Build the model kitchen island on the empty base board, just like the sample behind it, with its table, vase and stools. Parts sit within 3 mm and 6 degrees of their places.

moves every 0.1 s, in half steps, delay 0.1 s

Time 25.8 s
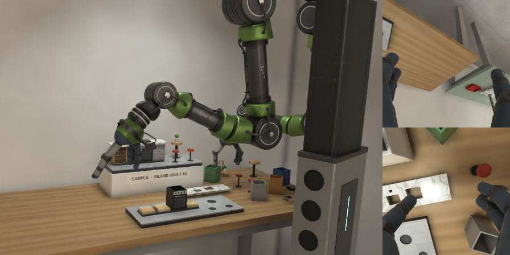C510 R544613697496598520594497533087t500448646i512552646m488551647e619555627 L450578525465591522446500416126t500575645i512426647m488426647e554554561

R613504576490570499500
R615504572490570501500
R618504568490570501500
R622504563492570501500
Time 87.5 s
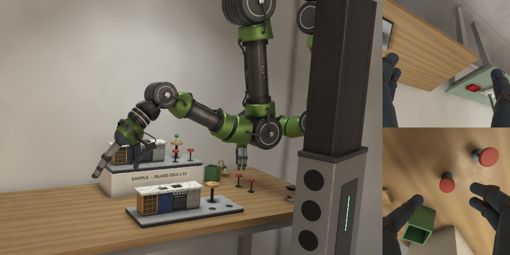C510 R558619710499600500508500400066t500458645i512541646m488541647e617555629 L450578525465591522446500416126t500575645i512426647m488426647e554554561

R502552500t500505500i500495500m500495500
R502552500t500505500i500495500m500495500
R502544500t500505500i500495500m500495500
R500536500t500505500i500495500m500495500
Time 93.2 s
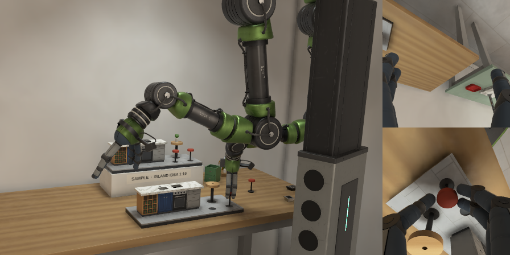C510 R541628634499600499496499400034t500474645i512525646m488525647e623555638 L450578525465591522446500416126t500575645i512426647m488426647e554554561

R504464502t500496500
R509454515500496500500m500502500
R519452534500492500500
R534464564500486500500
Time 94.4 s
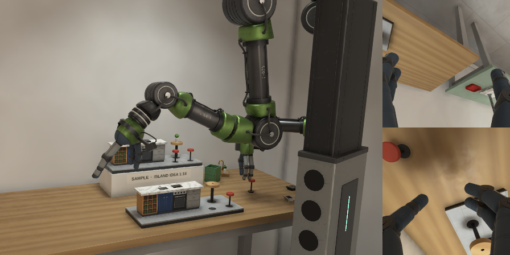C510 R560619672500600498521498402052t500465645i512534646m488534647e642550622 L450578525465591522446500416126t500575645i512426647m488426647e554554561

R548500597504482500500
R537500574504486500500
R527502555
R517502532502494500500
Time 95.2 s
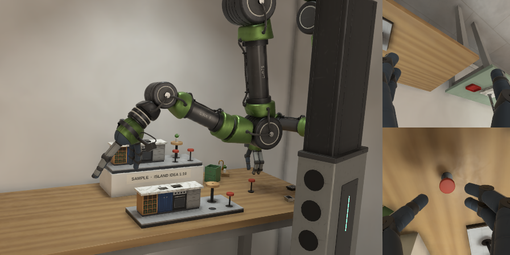C510 R571619693500600500534500406052t500465645i512534646m488534647e631551611 L450578525465591522446500416126t500575645i512426647m488426647e554554561

R500518498t500505500i500495500m500495500
R500536500502502500500
R500550500m500495500
R500550500t500504500i500495500m500495500
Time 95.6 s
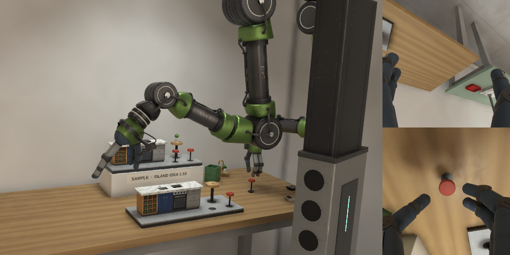C510 R571623693500600500534500406044t500469645i512530646m488530647e631551612 L450578525465591522446500416126t500575645i512426647m488426647e554554561

R500544498500500500500t500504500i500495500m500495500
R502534498t500504500m500495500
R502522500t500504500i500496500m500495500
R502510500t500504500i500496500m500495500
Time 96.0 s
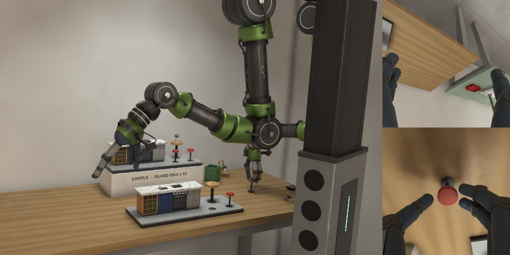C510 R570630693500600501534501406035t500473645i512526646m488525647e630551613 L450578525465591522446500416126t500575645i512426647m488426647e554554561

Rt500504500i500496500m500495500
Rt500504500i500496500m500495500
Rt500504500i500496500m500495500
R500496498t500504500i500496500m500495500
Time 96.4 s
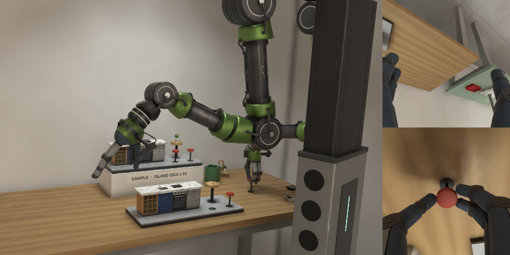C510 R571631693500600501534501406025t500478645i512521646m488520647e630551613 L450578525465591522446500416126t500575645i512426647m488426647e554554561

R497484494500498500500t500499500i500496500m500500499
R491468485t500501500i500499500m500498499
R477454466500494500500t500505498i500498499m500495498
R462446442500490500500t500510497i500496498m500493498
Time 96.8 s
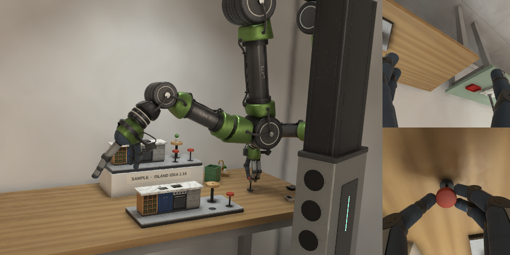C510 R570628692500600501534501406024t500478645i512519647m488518646e631551613 L450578525465591522446500416126t500575645i512426647m488426647e554554561

R444442416500486500500t500508497
R432442399500484500500i500495498
R427442388498484500500t500508498i500494498m500492498
R423442386498484500500t500509498i500493498
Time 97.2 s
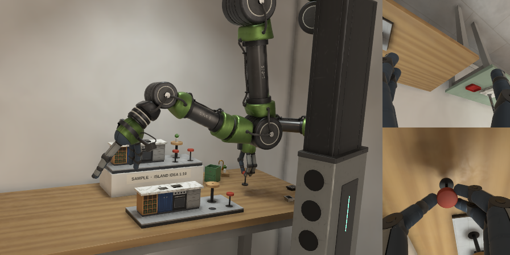C510 R560618678500600501542501409021t500480644i512519646m488518646e639550617 L450578525465591522446500416126t500575645i512426647m488426647e554554560

R421442385498484500500t500509497m500491497
R419444383498482500500
R418448381498482502500i500493498
R420454381498482500500
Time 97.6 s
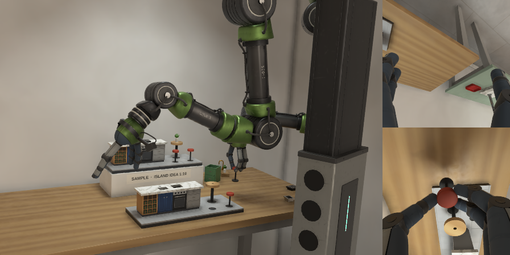C510 R547609659500600501551501414021t500480645i512519646m488518646e641551629 L450578525465591522446500416126t500575645i512426647m488426647e554554560

R423466386498484500500
R426480392498486500500
R435500403498486500500
R442520416498488500500
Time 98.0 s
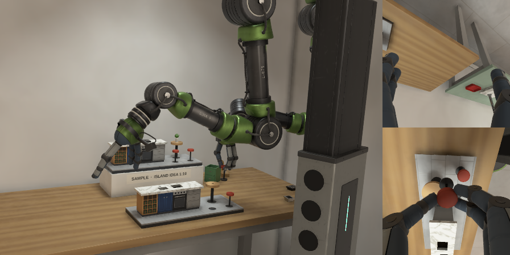C510 R533603640500600501558501419021t500480645i512519646m488518646e630554637 L450578525465591522446500416126t500575645i512426647m488426647e554554561

R455540431498488500500
R463556446498490500500
R478562462498490500500
R486562477498492502500
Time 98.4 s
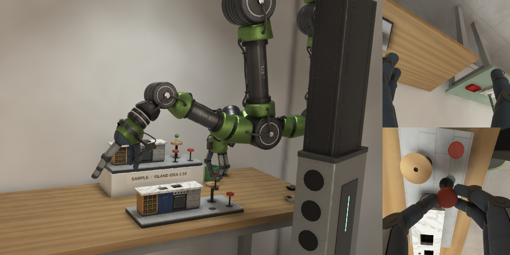C510 R525611628501600501564500423021t500480645i512519646m488518646e620555637 L450578525465591522446500416126t500575645i512426647m488426647e554554561

R493558487500492502500
R497552494500494502500
R498536496
hold
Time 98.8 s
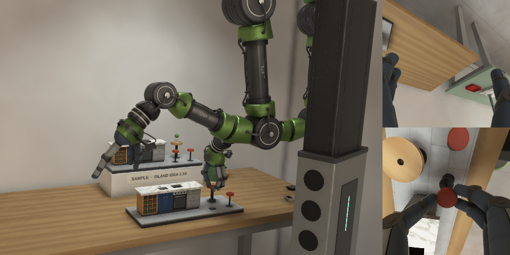C510 R523620626500600501567500426021t500480645i512519646m488518646e618555636 L450578525465591522446500416126t500575645i512426647m488426647e554554561

hold
hold
R504500500
hold
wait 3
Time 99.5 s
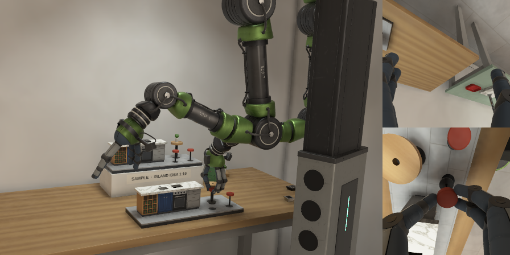C510 R523622625500600500567500426021t500480645i512519646m488518646e617555636 L450578525465591522446500416126t500575645i512426647m488426647e554554561

hold
R504508500498500500500
R506516501496500500500
R506522501
R504522498
R502518498498500500500
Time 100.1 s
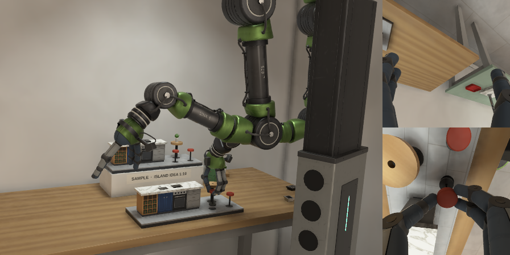C510 R524624625500600499567499426021t500480645i512519646m488518646e618555636 L450578525465591522446500416126t500575645i512426647m488426647e554554561

R502516498
R502512500
R502510500
R502508500
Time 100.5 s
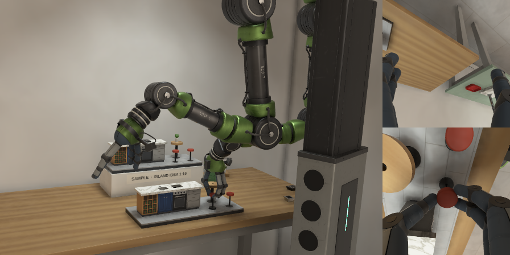C510 R524627625501600498567498426021t500480645i512519646m488518646e617555636 L450578525465591522446500416126t500575645i512426647m488426647e554554561

R502504500
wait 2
Rt500504499i500496499m500495499
R502500500502500498500t500501500i500499500m500499500
Rt500499500i500502500m500502500
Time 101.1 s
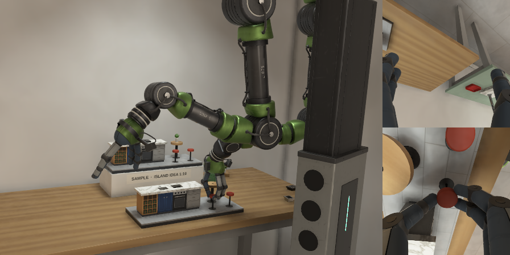C510 R524628625500600498567498426021t500480645i512519646m488518647e617556636 L450578525465591522446500416126t500575645i512426647m488426647e554554561

R502500500500500500500t500497500i500503500m500503500
Rt500496500i500504500m500504500
Rt500491500i500508500m500510500
Rt500489500i500511500m500512499
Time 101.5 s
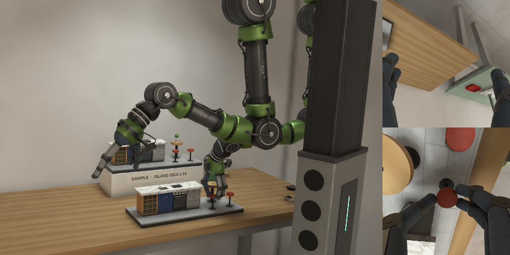C510 R524628625501600498567498426027t500477645i512522646m488521647e617556636 L450578525465591522446500416126t500575645i512426647m488426647e554554561

R502496500m500510499
R502480500m500506500
R504462500500502500500
R510444503500514500500
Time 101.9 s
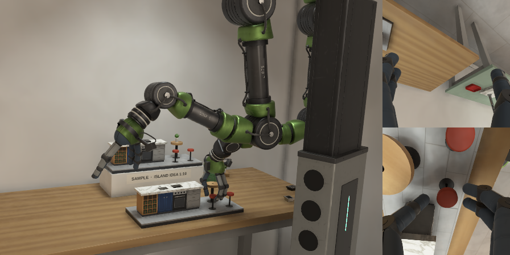C510 R524628625501600498567498426048t500467645i512532646m488532646e617556636 L450578525465591522446500416126t500575645i512426647m488426647e554554561

R521434508500528500500
R544438521502544500500
R567448533502556500500t500500501
R592468545502566500500
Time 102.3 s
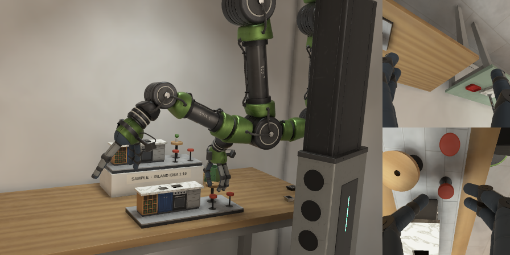C510 R527617627500600498557498418049t500466645i512533646m488533647e620555637 L450578525465591522446500416126t500575645i512426647m488426647e554554561

R605484553500572500500
R615498558500576500500
R615508560502576500500
R615516560502576498500
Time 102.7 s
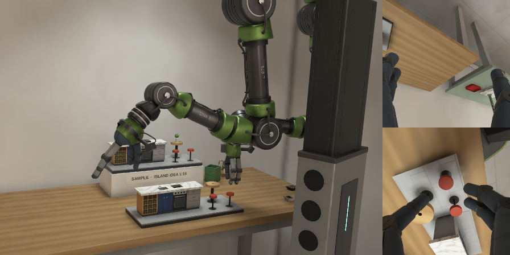C510 R543613635499600498519499402049t500466646i512533646m488533647e631554640 L450578525465591522446500416126t500575645i512426647m488426647e554554561

R615520558502576498500
R613522558500576498500
R613524558502576498500
R613524558500576498500
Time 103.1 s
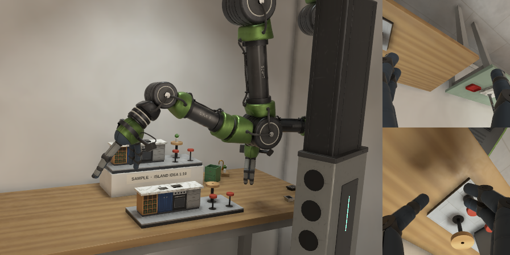C510 R563616645499600499474499403049t500466646i512533646m488533647e644550639 L450578525465591522446500416126t500575645i512426647m488426647e554554561

R615524558502576498500
R615524556500576498500
R613524556502576498500
R607522553502572498500
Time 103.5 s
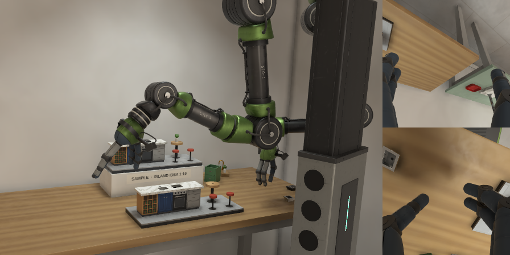C510 R582621655499600500435499424049t500466646i512533646m488533647e654546628 L450578525465591522446500416126t500575645i512426647m488426647e554554561

R599520550502568500500
R586518543500558500500
R571516537500548498500
R553512530502536498500
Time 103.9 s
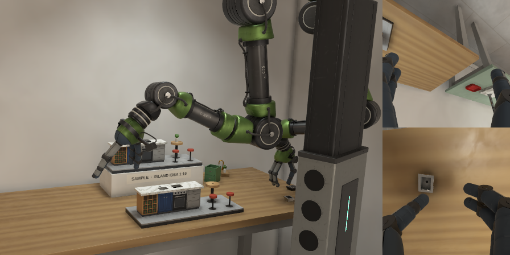C510 R599624664499600500410499457049t500466646i512533646m488533647e649543606 L450578525465591522446500416126t500575645i512426647m488426647e554554561

R540508522502526498500
R523504514
R511502507
R504500502500502500500
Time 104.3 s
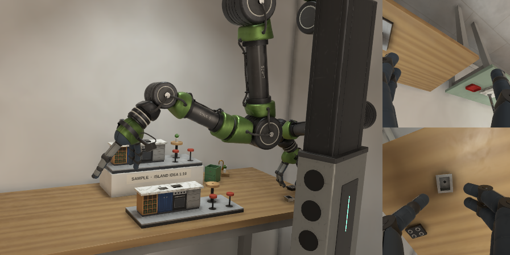C510 R607626668500600500404500474049t500466646i512533646m488533647e640544598 L450578525465591522446500416126t500575645i512426647m488426647e554554561

hold
hold
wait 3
R498500500
hold
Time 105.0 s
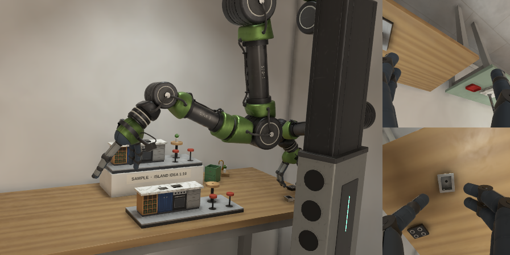C510 R607626668500600500403500475049t500466646i512533646m488533647e640544598 L450578525465591522446500416126t500575645i512426647m488426647e554554561

hold
hold
R502514500500500498500
R502530500500498498500
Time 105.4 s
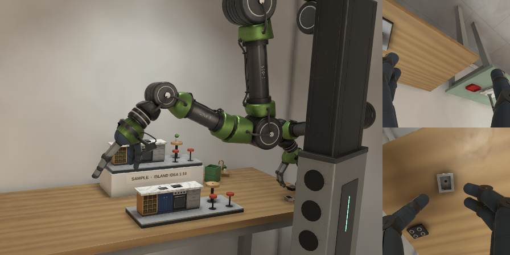C510 R607626668500600500403500475049t500466646i512533646m488533647e640544598 L450578525465591522446500416126t500575645i512426647m488426647e554554561

R502546500
R502552500
R502550498
R502542500
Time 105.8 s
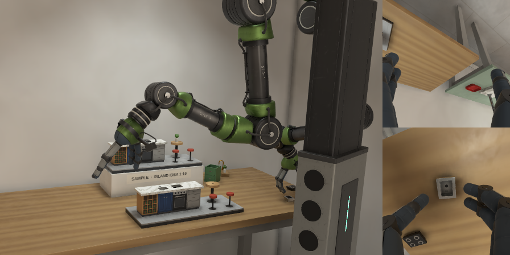C510 R607634668501600501404501474049t500466646i512533646m488533647e639545600 L450578525465591522446500416126t500575645i512426647m488426647e554554561

R502532500
R502526500
hold
R500508500
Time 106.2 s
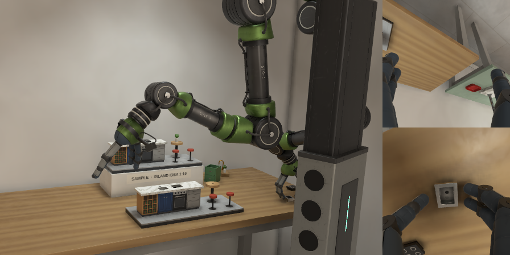C510 R608639668501600500404501474049t500466646i512533646m488533647e637546602 L450578525465591522446500416126t500575645i512426647m488426647e554554561

hold
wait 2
Rt500505500i500496500m500496500
Rt500512500i500488500m500488500
Rt500513500m500488500
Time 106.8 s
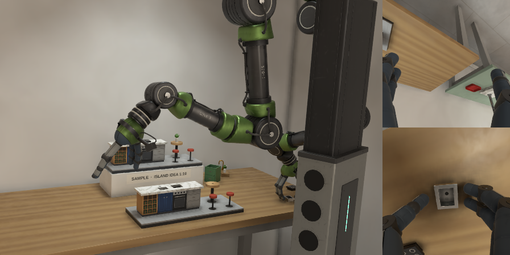C510 R607640668501600501404501474048t500467646i512532646m488533647e637546602 L450578525465591522446500416126t500575645i512426647m488426647e554554561

Rt500512500i500488500m500488500
Rt500506500i500495500m500495500
Rt500503498i500499499m500498499
Rt500507497i500497498m500496498
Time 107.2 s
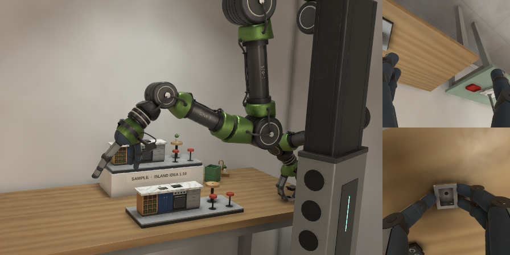C510 R607640668500600501404501474028t500477647i512523647m488523647e637546602 L450578525465591522446500416126t500575645i512426647m488426647e554554561

Rt500508497i500496498m500495498
Ri500494498m500494498
Ri500494499
R500496500
